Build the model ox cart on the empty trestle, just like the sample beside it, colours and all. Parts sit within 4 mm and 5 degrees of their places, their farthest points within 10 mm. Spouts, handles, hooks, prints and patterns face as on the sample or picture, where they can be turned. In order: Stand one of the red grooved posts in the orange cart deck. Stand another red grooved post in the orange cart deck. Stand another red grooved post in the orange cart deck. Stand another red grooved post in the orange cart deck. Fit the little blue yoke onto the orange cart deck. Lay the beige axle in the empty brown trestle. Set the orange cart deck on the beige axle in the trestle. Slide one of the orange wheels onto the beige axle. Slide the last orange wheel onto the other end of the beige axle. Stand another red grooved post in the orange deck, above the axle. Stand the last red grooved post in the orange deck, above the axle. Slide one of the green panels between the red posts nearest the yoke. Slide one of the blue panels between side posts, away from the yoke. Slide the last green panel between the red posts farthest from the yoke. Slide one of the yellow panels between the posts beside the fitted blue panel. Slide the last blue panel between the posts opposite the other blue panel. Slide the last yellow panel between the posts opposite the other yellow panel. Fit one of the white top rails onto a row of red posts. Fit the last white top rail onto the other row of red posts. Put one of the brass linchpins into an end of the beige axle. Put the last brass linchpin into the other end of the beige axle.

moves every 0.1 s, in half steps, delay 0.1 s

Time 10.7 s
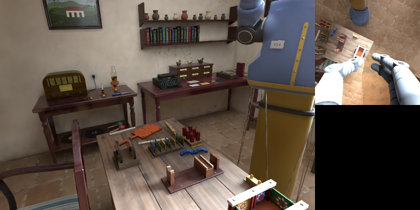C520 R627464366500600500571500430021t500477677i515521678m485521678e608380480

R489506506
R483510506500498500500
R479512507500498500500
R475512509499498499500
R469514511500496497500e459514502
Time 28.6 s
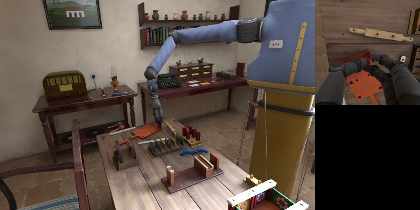C520 R495648567511599490535487407000t500488674i515520679m485495671e538499648

R503498503
R503494503
hold
Rt500517492i500479492m500495498
Rt500506498i500493498m500498500
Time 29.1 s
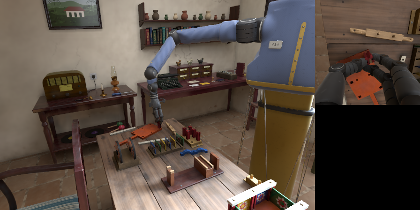C520 R494647568510599490535487407000t500488674i515520679m485496671e538499648

Rt500499500i500501500m500501500
Rt500498500i500502500m500502500
Rt500497499i500503499m500504500
Rt500496499i500503499m500505500
Rt500495501i500503499m500518504
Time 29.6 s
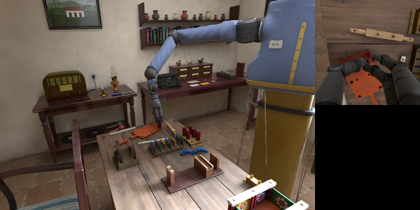C520 R494647568510599490535487407004t500484674i515524679m485498671e538499648

R503496500t500495502i500501499m500519506
Rt500496502i500499499m500518505
Rt500497501i500497499m500510503
Ri500497500
Ri500497500m500503501
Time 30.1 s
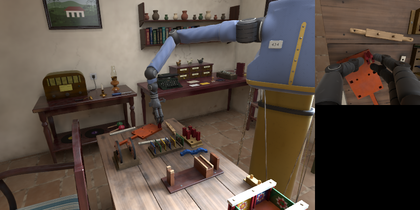C520 R494647568510599490535487407020t500479676i515524678m485519677e538499648

Rt500499500
Ri500498500
Ri500498500
R503494500
R503486500
R503474500
R504450499
